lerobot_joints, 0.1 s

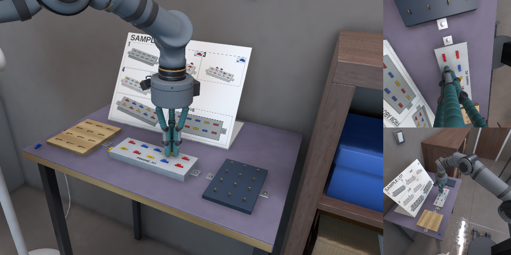R joints 11 17 69 53 -19 69 13, 653 -268 35, 0 0 -100, -86 -50 0, 8. Torso joints 773. Base. Camera 88 -580 441, 81 37 -46, 43 -90 4
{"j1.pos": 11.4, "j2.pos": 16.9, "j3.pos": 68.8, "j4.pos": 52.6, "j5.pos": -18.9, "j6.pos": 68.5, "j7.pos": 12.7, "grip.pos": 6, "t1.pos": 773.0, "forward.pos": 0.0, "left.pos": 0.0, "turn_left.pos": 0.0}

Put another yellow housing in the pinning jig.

{"j1.pos": 11.4, "j2.pos": 16.9, "j3.pos": 68.9, "j4.pos": 52.7, "j5.pos": -18.8, "j6.pos": 68.4, "j7.pos": 12.2, "grip.pos": 18, "t1.pos": 772.9, "forward.pos": 0.0, "left.pos": 0.2, "turn_left.pos": 0.0}
